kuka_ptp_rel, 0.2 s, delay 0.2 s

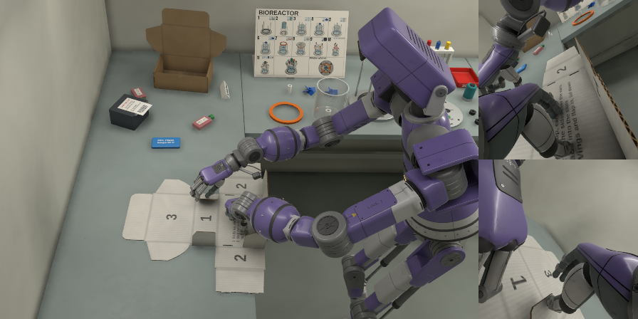R joints 52 18 -31 73 31 -33 -14, 655 -106 862, 43 4 -90, 77 51 39, 33, tips 15 23 124, 24 70 125, 6 72 126, -10 40 66. L joints 81 18 -86 63 92 -43 -41, 534 -20 818, 0 1 -100, -26 97 1, 50, tips 15 -15 124, 24 -80 125, 7 -79 125, -10 -40 66. Torso joints 479. Base. Camera 624 1122 2137, -5 -74 -67, -100 3 4

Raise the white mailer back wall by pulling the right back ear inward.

R: PTP_REL {A1 3.42, A2 3.17, A3 -3.60, A4 -0.58, A5 11.19, A6 -1.82, A7 -10.81}
R: GRIP(6.8)
R: SET_thumb({thumb_x 1.5, thumb_y 15.8, thumb_z -3.2})
R: SET_index({index_x -1.0, index_y -6.5, index_z -1.2})
R: SET_middle({middle_x 0.0, middle_y -7.8, middle_z -2.3})
R: SET_ring({ring_x 0.7, ring_y 0.0, ring_z -3.1})
L: GRIP(56.7)
L: SET_index({index_x 0.0, index_y 1.4, index_z -0.4})
